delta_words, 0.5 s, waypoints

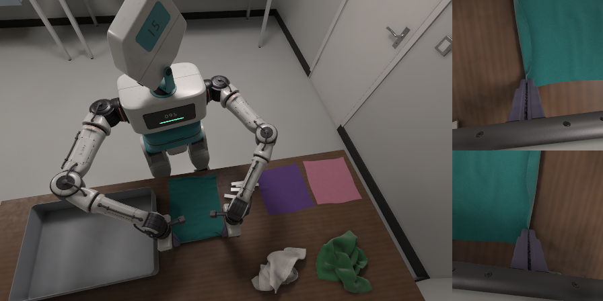R -151 1061 151, 20 97 -11, 20 -15 -97, 2. L 60 1062 194, -14 97 -18, -19 15 97, 2. Base. Camera 1888, 5 86 51, 100 -6 0

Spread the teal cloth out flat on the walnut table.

R right 1 down 11 near 8 tipaway 0 open 1 L right 2 down 10 near 8 tipaway 0 open 1 B500500500
